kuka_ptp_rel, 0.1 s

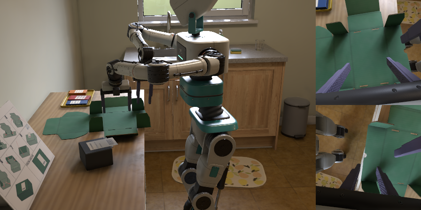R joints 105 19 -103 120 94 -77 10, 341 -29 87, 9 0 -100, 100 -1 9, 50. L joints 93 29 -97 91 103 -67 -31, 489 32 79, 0 -35 -94, -100 1 0, 115. Torso joints 393. Base. Camera 562 1748 727, -15 -93 -35, -98 17 -2

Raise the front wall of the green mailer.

R: PTP_REL {A1 0.15, A2 -1.09, A3 -2.48, A4 1.63, A5 -3.84, A6 1.59, A7 3.24}
L: PTP_REL {A1 -1.03, A2 -0.14, A3 -0.42, A4 -0.17, A5 -0.88, A6 0.92, A7 -0.07}
SET_torso({t1 -3.5})
